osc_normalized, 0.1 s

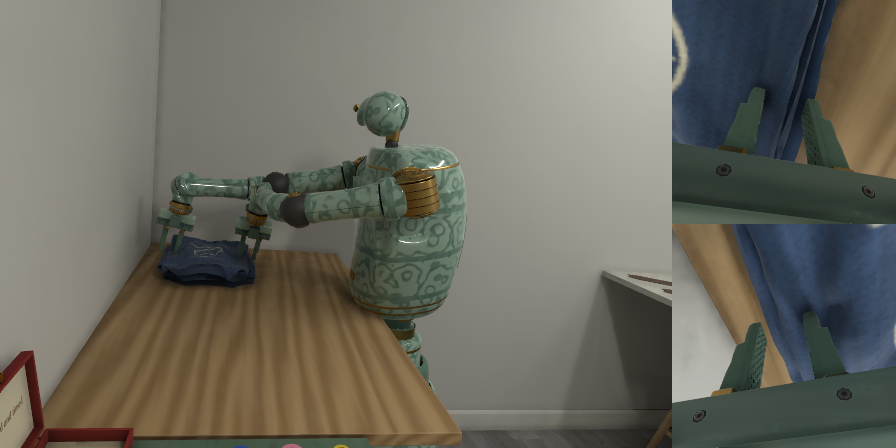R 706 -232 865, 19 10 -98, -98 3 -19, 34. L 459 -210 867, 14 -18 -97, -99 -2 -14, 34. Base. Camera 522 1441 1319, -20 -96 -19, -98 18 11

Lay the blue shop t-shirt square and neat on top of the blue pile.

[0.000, 0.000, 0.000, 0.000, 0.000, 0.000, 0.38, 0.000, 0.000, 0.000, 0.000, 0.000, 0.000, 0.39, 0.000, 0.000, 0.000]
